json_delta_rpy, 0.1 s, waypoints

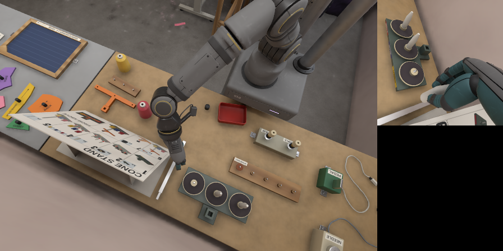R 510 -151 155, 0 0 -100, 79 61 0, 12, tips 13 26 104, 18 51 106, 4 52 105. Base. Camera 620 -101 761, -35 -10 -93, -40 91 5

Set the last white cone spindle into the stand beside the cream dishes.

{"arm": {"position": {"x": 40.5, "y": 79.9, "z": -40.8}, "rotation": {"roll": 0.2, "pitch": 0.1, "yaw": 10.7}, "grip": 0.00, "thumb": {"thumb_x": 0.6, "thumb_y": 4.9, "thumb_z": -1.0}, "index": {"index_x": 0.1, "index_y": -3.2, "index_z": -1.0}, "middle": {"middle_x": 0.1, "middle_y": -2.0, "middle_z": 0.0}}, "base": {"forward": 0.7, "left": 0.2, "turn_left": 0.0}}
